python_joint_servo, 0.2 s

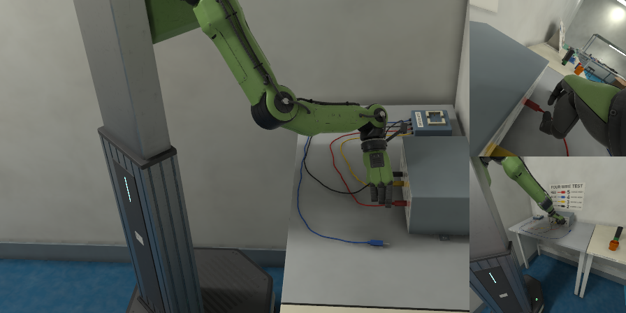R joints -2 38 70 -93 128, 279 -576 44, -1 -18 -98, -69 -72 13, 7, tips 17 31 107, 18 63 108, 7 43 74, -10 40 66. Torso joints 853. Base. Camera -705 -1388 1061, 46 69 -56, 79 -60 -9
arm.servo_j([-0.040, 0.668, 1.224, -1.623, 2.240])
arm.gripper.move(0.007)
arm.move_thumb(0.017, 0.031, 0.107)
arm.move_index(0.018, 0.063, 0.108)
arm.move_middle(0.007, 0.043, 0.074)
arm.move_ring(-0.010, 0.040, 0.066)
torso.move(0.853)
base.move(0.000, 0.000, 0.000)

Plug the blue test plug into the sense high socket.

arm.servo_j([-0.060, 0.666, 1.221, -1.576, 2.192])
arm.move_index(0.018, 0.064, 0.107)
arm.move_middle(0.007, 0.044, 0.074)
arm.move_ring(-0.010, 0.040, 0.065)
base.move(0.000, 0.000, 0.001)
